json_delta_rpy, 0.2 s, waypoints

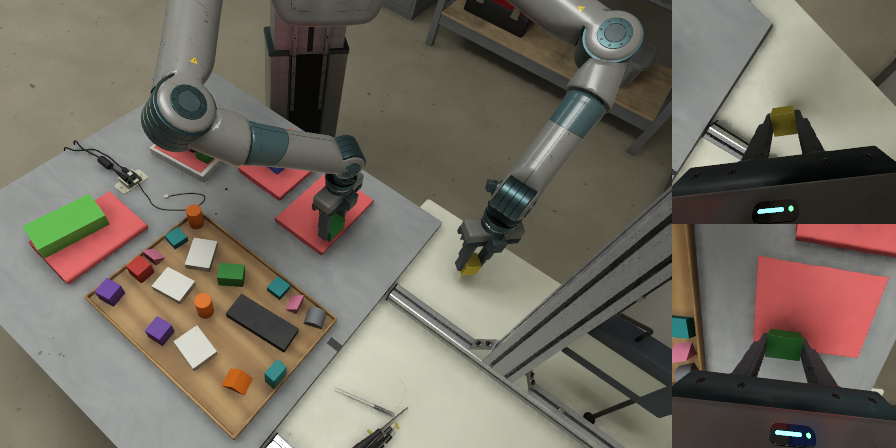R 467 -32 46, -1 0 -100, -64 77 0, 57. L 632 272 66, 1 0 -100, 5 100 0, 38. Base. Camera 1087 -263 1015, -53 21 -82, 21 97 11

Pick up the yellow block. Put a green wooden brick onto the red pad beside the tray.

{"right": {"position": {"x": -0.4, "y": 0.1, "z": -7.1}, "rotation": {"roll": 0.0, "pitch": -0.1, "yaw": 0.1}, "grip": 0.37}, "left": {"position": {"x": -0.2, "y": 0.0, "z": -0.1}, "rotation": {"roll": 0.1, "pitch": 0.0, "yaw": 0.0}, "grip": 0.00}, "base": {"forward": 0.1, "left": 0.0, "turn_left": 0.0}}
